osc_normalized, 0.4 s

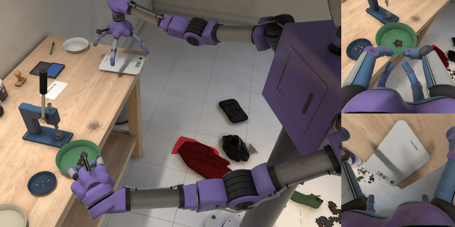R 587 -772 89, 1 -3 -100, -39 -92 2, 195, tips 0 -136 159, 138 0 162, 0 138 162, -138 0 162. L 788 -52 61, 19 -80 -57, -57 -57 59, 42, tips 0 30 179, 31 0 179, 0 -31 179, -31 0 179. Camera 681 626 1007, -19 -69 -70, -97 22 4

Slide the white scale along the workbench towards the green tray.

[0.000, 0.000, 0.000, 0.000, 0.000, 0.000, -1.00, 0.000, 0.000, 0.000, 0.000, 0.000, 0.000, 0.000, 0.000, 0.000, 0.000, 0.000, 0.000, 0.012, -0.023, -0.026, 0.019, -0.005, -0.008, 0.57, 0.000, 0.000, 0.000, 0.000, 0.000, 0.000, 0.000, 0.000, 0.000, 0.000, 0.000, 0.000]
